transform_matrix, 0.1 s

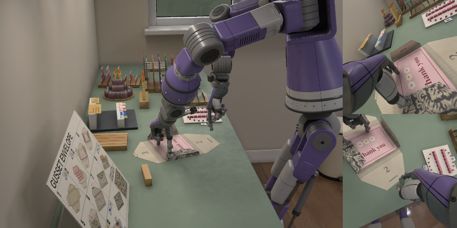R 251 5 81, -50 35 -79, 65 -45 -61, 0, tips 33 78 94, 29 110 121, 5 40 64, -10 38 59. L 457 140 23, -2 2 -100, -68 73 3, 47, tips 16 -5 125, 15 -89 126, 6 -44 74, -10 -40 66. Base. Camera 104 1533 730, 21 -90 -37, -97 -22 -1
right matrix: 0.569 0.653 -0.500 0.251 0.823 -0.448 0.350 0.005 0.004 -0.611 -0.792 0.081; gripper: 0.000; thumb: 0.033 0.078 0.094; index: 0.029 0.110 0.121; middle: 0.005 0.040 0.064; ring: -0.010 0.038 0.059
left matrix: -0.733 -0.680 -0.022 0.457 -0.680 0.733 0.019 0.140 0.004 0.029 -1.000 0.023; gripper: 0.047; thumb: 0.016 -0.005 0.125; index: 0.015 -0.089 0.126; middle: 0.006 -0.044 0.074; ring: -0.010 -0.040 0.066
base: 0.000 0.000 0.000

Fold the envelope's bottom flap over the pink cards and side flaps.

right matrix: 0.721 0.549 -0.423 0.237 0.693 -0.568 0.444 0.014 0.003 -0.614 -0.790 0.065; thumb: 0.033 0.078 0.095
left matrix: -0.737 -0.676 -0.012 0.456 -0.676 0.737 0.008 0.140 0.003 0.014 -1.000 0.016; gripper: 0.032; thumb: 0.012 -0.011 0.125; middle: 0.006 -0.044 0.075
